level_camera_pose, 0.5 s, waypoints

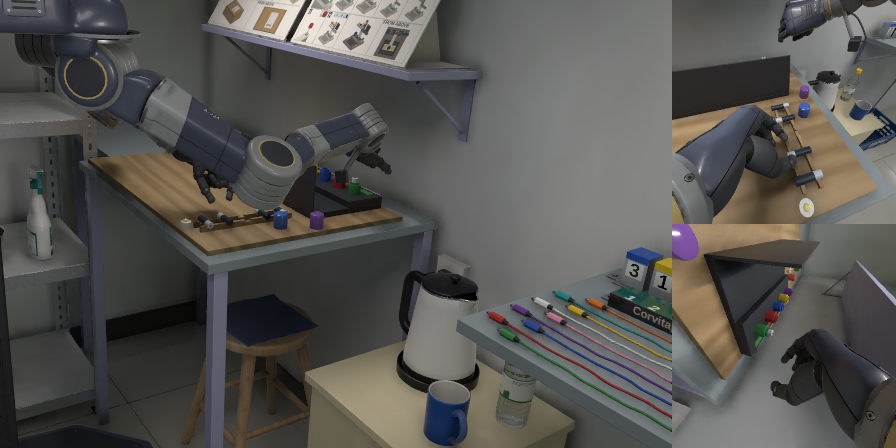R 127 396 1499, 62 57 54, -65 -1 76, 19, tips 15 23 124, 15 71 125, 6 43 74, -10 40 66, -21 39 60. L -211 458 1397, 34 82 -46, -81 0 -59, 14, tips 15 -27 125, 16 -67 125, 7 -44 74, -10 -40 66, -22 -39 60. Base. Camera 1368, 3 34 94, 100 -8 0
R532599625562557554435499576019t500500500i500500500m500500500r500500500l500500500 L447614599534582454419500441014t500500500i500500500m500500500r500500500l500500500 B500500500

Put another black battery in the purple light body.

R532599625562557554435499576020 L450623594534582454419500441014t500501499r499500500l500500499
